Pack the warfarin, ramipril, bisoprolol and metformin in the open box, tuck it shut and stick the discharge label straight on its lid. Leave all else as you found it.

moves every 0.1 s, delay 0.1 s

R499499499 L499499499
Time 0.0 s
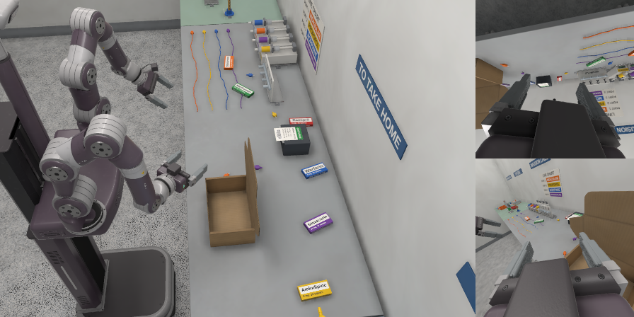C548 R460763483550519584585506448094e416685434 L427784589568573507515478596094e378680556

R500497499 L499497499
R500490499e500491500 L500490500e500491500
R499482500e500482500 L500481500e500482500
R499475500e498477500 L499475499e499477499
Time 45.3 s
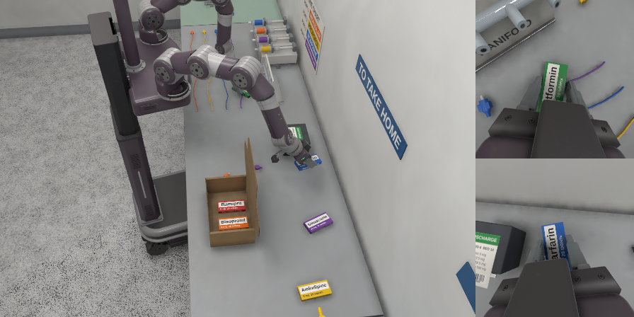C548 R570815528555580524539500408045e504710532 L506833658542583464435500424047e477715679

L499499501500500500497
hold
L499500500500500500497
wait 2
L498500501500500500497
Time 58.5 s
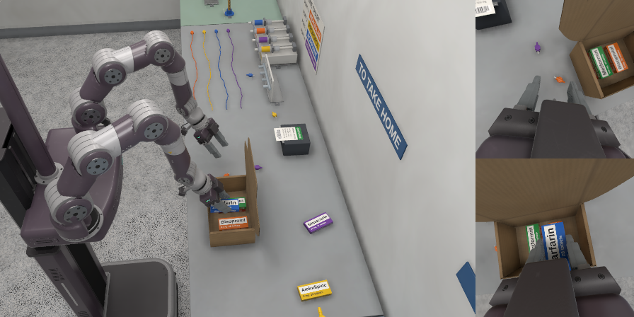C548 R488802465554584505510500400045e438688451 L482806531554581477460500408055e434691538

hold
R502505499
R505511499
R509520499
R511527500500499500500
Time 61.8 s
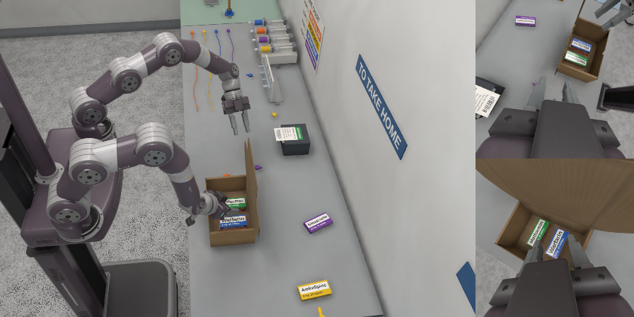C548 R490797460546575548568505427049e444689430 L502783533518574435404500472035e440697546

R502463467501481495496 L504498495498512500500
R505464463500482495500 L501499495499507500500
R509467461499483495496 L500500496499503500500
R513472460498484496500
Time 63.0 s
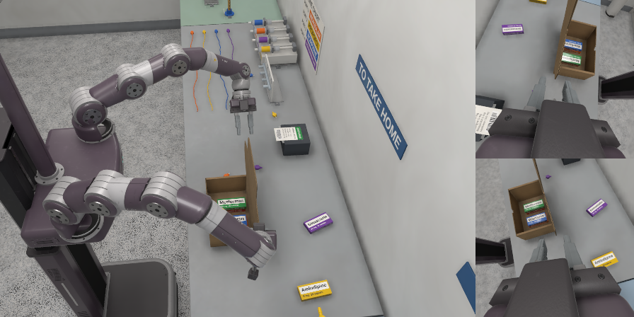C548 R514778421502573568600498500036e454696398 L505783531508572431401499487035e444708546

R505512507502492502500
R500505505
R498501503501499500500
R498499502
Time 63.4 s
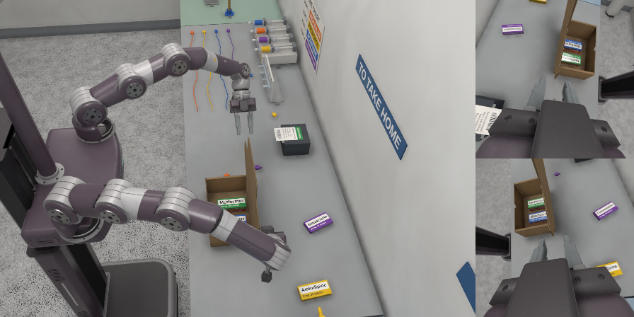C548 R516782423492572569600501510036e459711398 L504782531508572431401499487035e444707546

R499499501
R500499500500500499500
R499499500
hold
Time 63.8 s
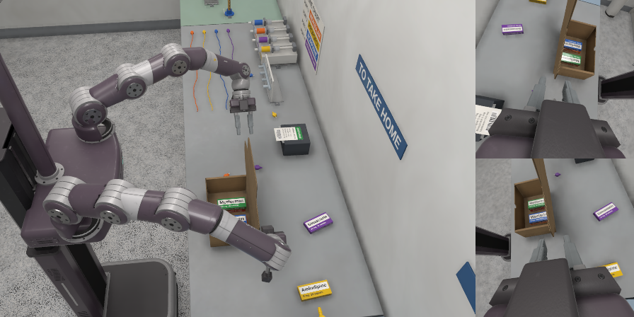C548 R516782423492572569599501510036e460712398 L504783531508572431401499488035e444707546

L498499500
hold
hold
R497503504 L498503496500501500500
R495508509 L498507491
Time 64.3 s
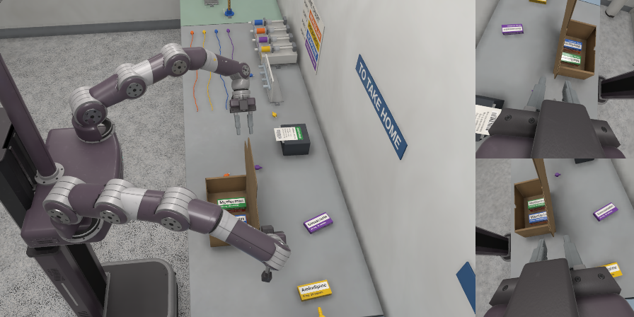C548 R516782423492572569599501510036e460711398 L504783531508572431401499488035e444707546

R494514515 L499514485500502500500
R493518519500501500494 L499518481500502500494
R494520520 L499520479
R495517518500500500478 L500517481500501499478
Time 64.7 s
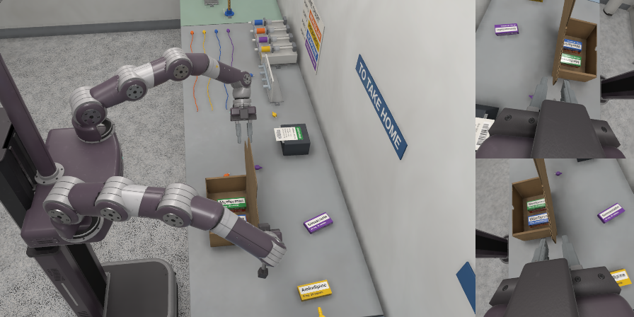C548 R514789430493572569600501510030e460711401 L504789524505572431400498490029e446710543

R496513513 L500512486500500499500
R497508510500501500500 L499508490500499500500
R496508509500504500500 L497508492500496500500
R495506506500508500500 L496506495500492500500
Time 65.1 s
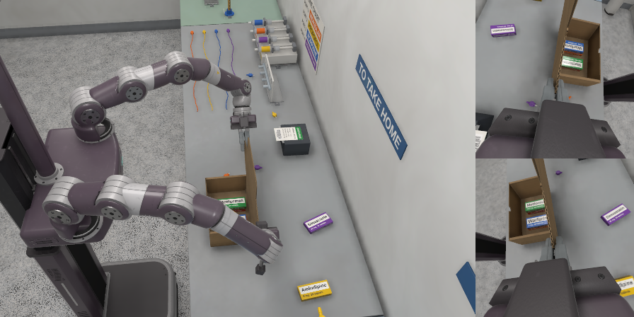C548 R513793435493572570600501509008e461713404 L504794519507572431401499490007e448712540

R493503503499513500500 L493503496500487500500
R491501502499516500500 L491501496500484500500
R489500503500518500500 L490500496500482500500
R489500503500519500500 L491500496500481500500
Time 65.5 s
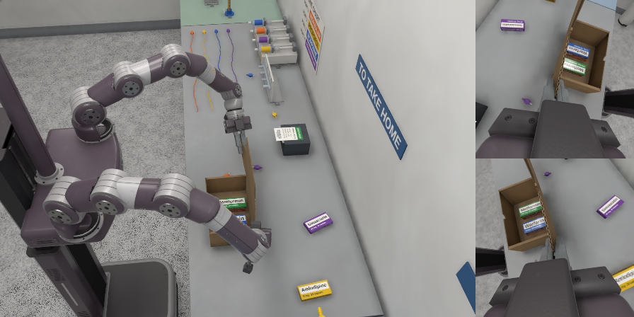C548 R510795436507572569599501489007e458705404 L502795518520572433404499471007e445704540

R490499503500519500500 L491500495500481500500
R490499504500519500500 L490499494500481501500
R490498505500519500500 L491499494500481501500
R490499505499519500500 L491499493501481500500
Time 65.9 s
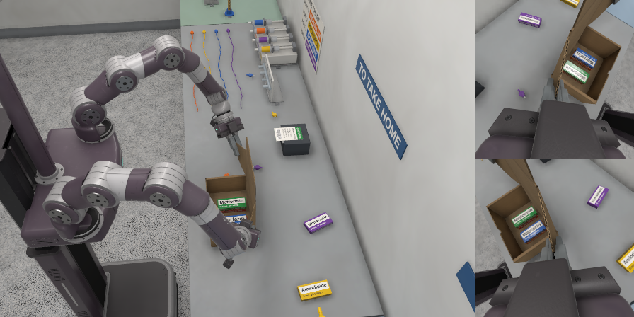C548 R507795437526572565593501462007e454696405 L498795517537572441416499445007e441696538

R491499505499519500500 L491499493501481500500
R491499506500518500500 L492499492500481500500
R491498506500519500500 L493499492500481500500
R492499506500519500500 L493499491500482500500
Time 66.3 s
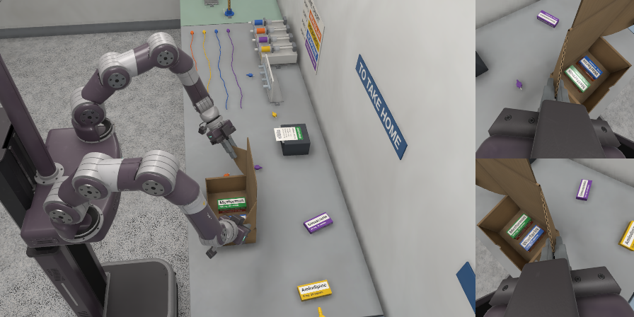C548 R503795439542572555579500438007e450690409 L496795514552572455435499424007e438690533

R493499507500519500500 L494499491500481500500
R493498508500518500500 L494499491500481500500
R494498508500518500500 L495498491500482500500e499496479
R494499509500519500500 L495498491499481500500e501495477
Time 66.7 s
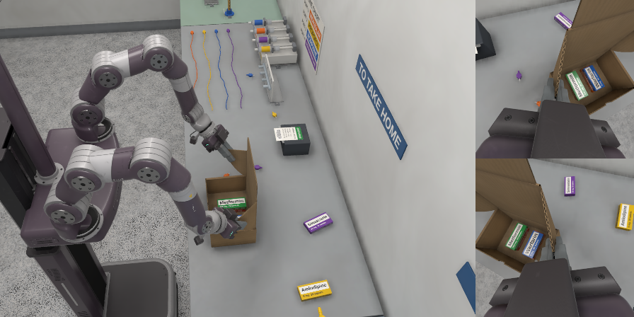C548 R500795441555573541559500419007e445687416 L493795511562573471458500409007e436687525

R495499509500519500500 L497499491500481500500
R495498509500519500500e495497525 L497499490500481500500e499499484
R496498509500519500500 L498499489500481500500
R497499510500519499500 L499499489500481499500
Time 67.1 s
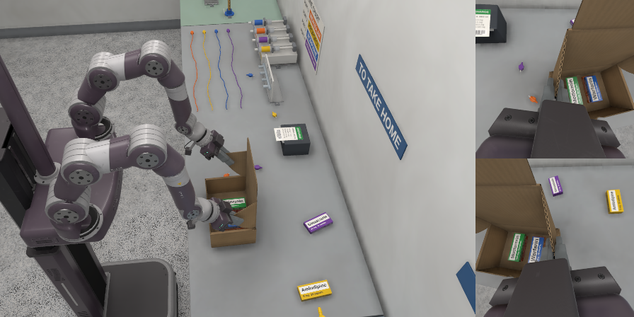C548 R498795445564573524535500406007e442686426 L492795507567573488484499401007e436685515

R497499510500518499500 L499499489500482499500
R497499509500517498500 L498499490500483498500
R496501507501514494500 L496501492500486495500
R494504505502510490500 L494504494500490491500
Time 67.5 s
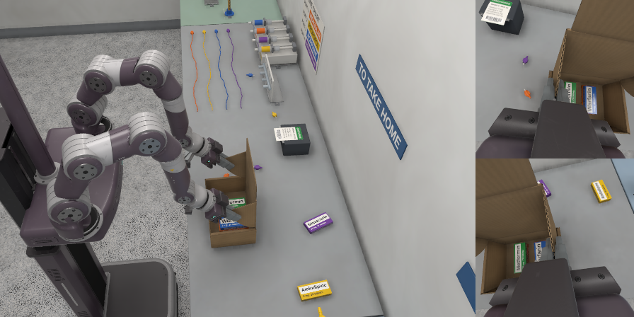C548 R497795448569572507510500400007e440686437 L491795503570572507510500400007e435686503

R491507502502506486500 L492507496501494486500
R490509500502503483500 L490510497501498482500
R490511500502500481500 L490512498501500481500
R491512500502500481500 L491513499502500481500
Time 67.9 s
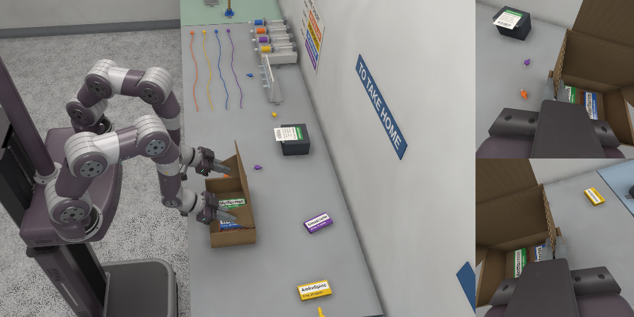C548 R493798449583556503502501400007e440695444 L488798502582555513517498401007e437695495

R491512500501500482500 L492513499502500482500
R492511500501500483500 L492512499501500483500
R493508500501500486500 L493509499501500486500
R495505500501500491500 L495506499501500491500
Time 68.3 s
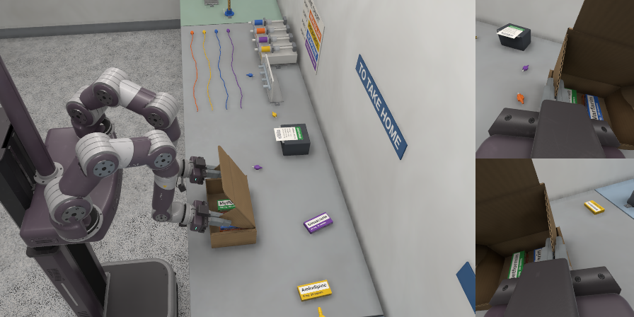C548 R490804449594533504503503400007e441714450 L485804502593533514516497401007e440714490

R497501500501499495500 L497502499500501495500
hold
hold
L499500500500500500500
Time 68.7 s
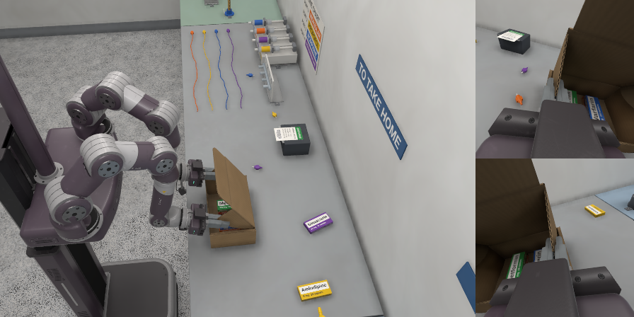C548 R489805449596527505504504400007e441721451 L484805501595527514515496401007e440721489

hold
hold
hold
R499499501
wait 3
R499498501500500500505 L499499500500500500497
hold
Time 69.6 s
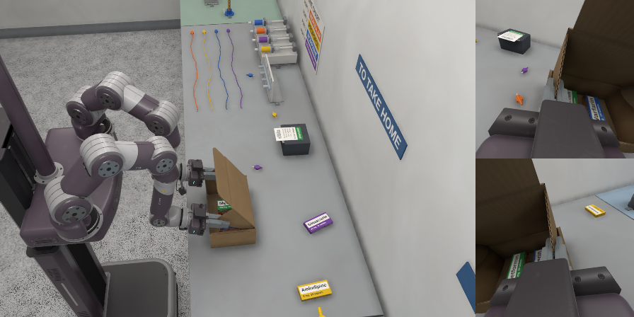C548 R489805449596527505504504400010e441721451 L484805502595528514516496401007e440721489

R499499500
hold
R496499500500500500510
R490497500
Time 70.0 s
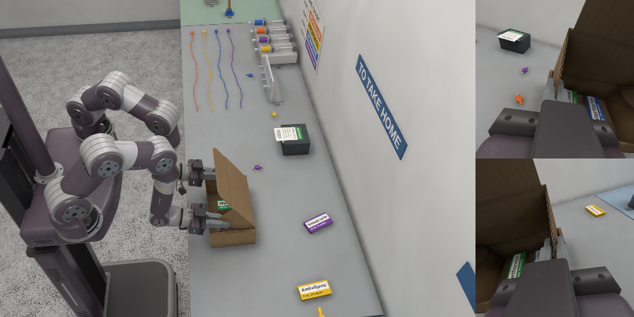C548 R489804449596527505504504400022e441720451 L484805502595528514516496401006e440721489

R480493499
R469490498499500501500
R467486496499498503500
R472482493499496506500
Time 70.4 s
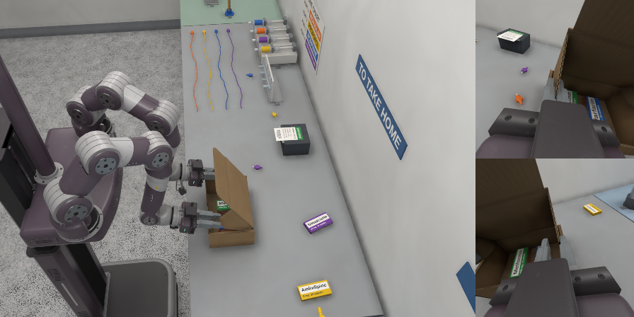C548 R480801448596529505504503400022e437718454 L484805501595528514515496401006e440721489

R485476491498492510500 L499500500501501500500
R498470490497487514500 L499500500
R506462492496483515510 L499500501502502500500
R509455496497481513500 L499499501502502500500
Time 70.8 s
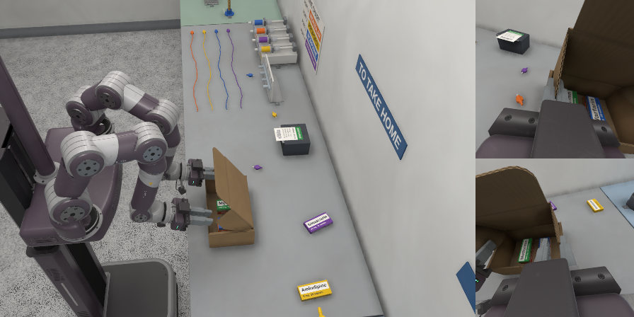C548 R475793446590542515515502401022e437701444 L484805502595528513514497401006e440721490

R509451501497479512518 L498499502501502500500
R508452506497478511500 L498499502501502500500
R508455508496478509507
R507459510496479507500 L499499502501501500500
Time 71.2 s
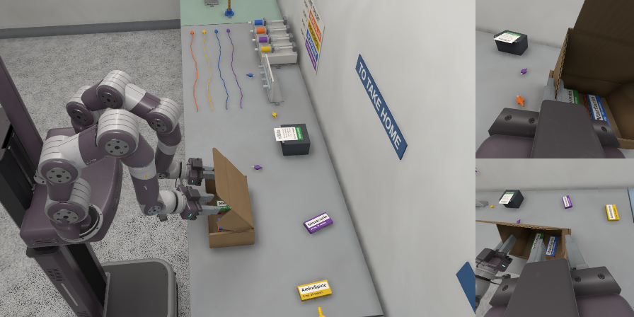C548 R479771446571559539546503411049e428672424 L484805502596528510510499401006e440721493

R507465512496480506506
R507472513497481505500
R508476515497481504507
R509479518496480503500
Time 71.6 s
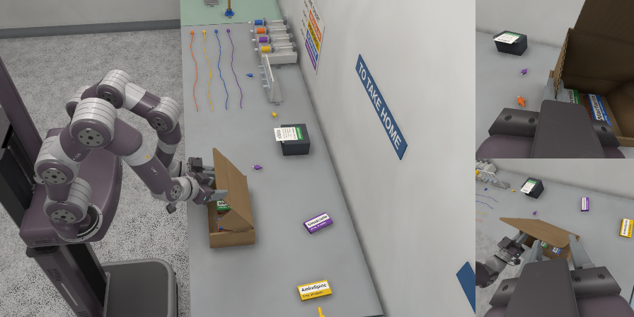C548 R482758452552567553569504428062e418660419 L484805502596528509509500400006e441721493

R510484523495479503508
R511490526494478502500
R512498529493476501500
R513505532493475500500
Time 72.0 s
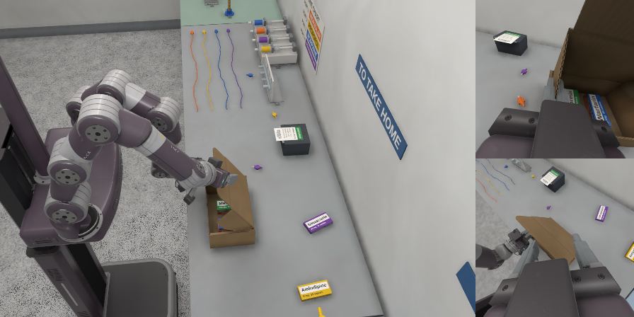C548 R487753462531573561588502452070e421658421 L484805502596528509510500400006e441721493

R514512532491475498500
R514517532489476496500
R512519530488477495500
R509520527488479494500
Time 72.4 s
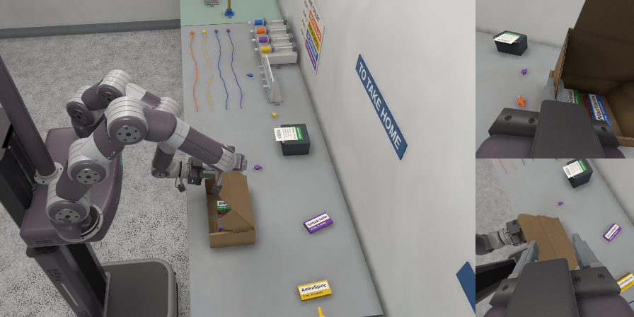C548 R494759475511581557599495487070e433666428 L484805502596528509510500400006e441721493

R506516520490484494500
R503510513492489495500
R501505507495494497500
R499501503498498498500
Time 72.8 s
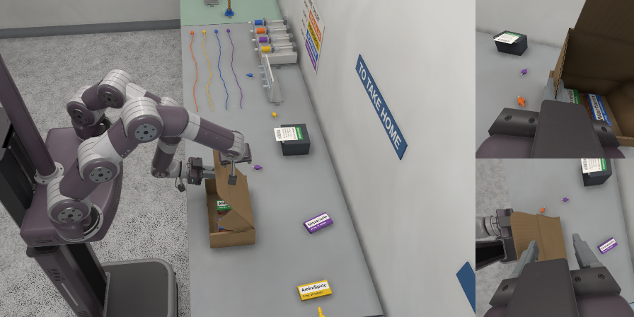C548 R496765483506588547599488510070e439673436 L484805502596528509509500400006e441721493

hold
hold
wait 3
R498500499
hold
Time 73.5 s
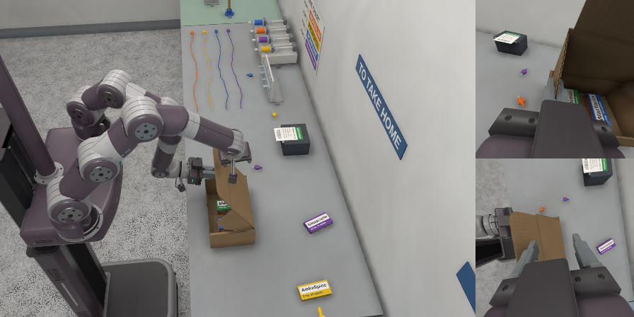C548 R496765483506588546599487510070e439674437 L484805502596528509509500400006e441721493

hold
hold
R495500499500500500503e497503499
R489502498
R482506498
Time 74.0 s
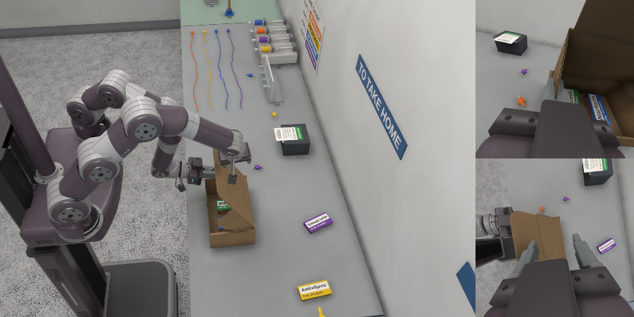C548 R496766483506588546599487510071e439674437 L484805502596528509509500400006e441721493

R478510498
R478518498
R481524498
R487530498
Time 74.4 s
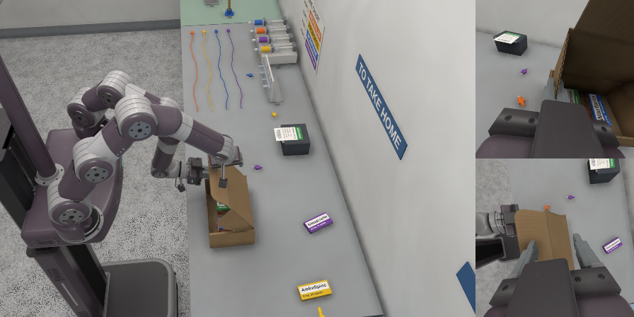C548 R489769482507588547599487510072e436672437 L483805502596527509509500400006e440722493

R495532499
R502530500
R507527501500500500496
R507521501
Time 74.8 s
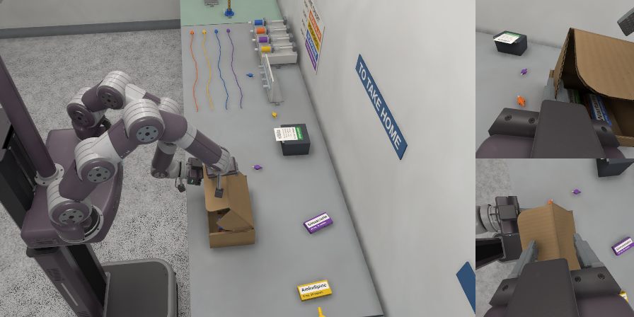C548 R486782481506588547599488510072e440678439 L484805502596527509509500400006e440722493

R507515500500500500496
R504510500
R503506500500500499496 L498499500500500500505
R502503500
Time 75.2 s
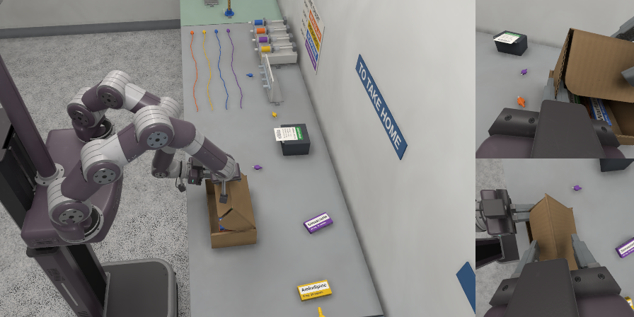C548 R488788482505588547599489511065e444683440 L484805503596528509510500400006e440721493

R502502500500501499496 L497499500500500500511
L491498499
R499502501500500499496 L483495498
R496504501500500497500 L472492499501500500500
